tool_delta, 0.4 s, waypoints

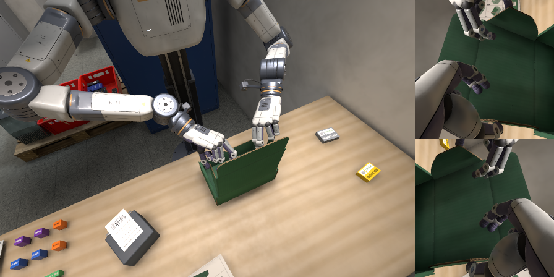R -22 508 285, 16 85 -51, 96 -25 -11, 57, tips 17 12 124, 24 82 125, 6 84 125, -10 40 66, -22 39 59. L 135 509 354, 25 85 -47, 58 26 77, 55, tips 16 -12 125, 24 -82 126, 6 -83 125, -10 -40 66, -21 -39 60. Base. Camera 726, -8 79 60, 99 11 0

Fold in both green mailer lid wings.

R482498468490505482499t498500500i500500500m500500500r500500500l500500500 L481502468510505518501t499501500i500500500m500500500r500500500l500500500 B500500500
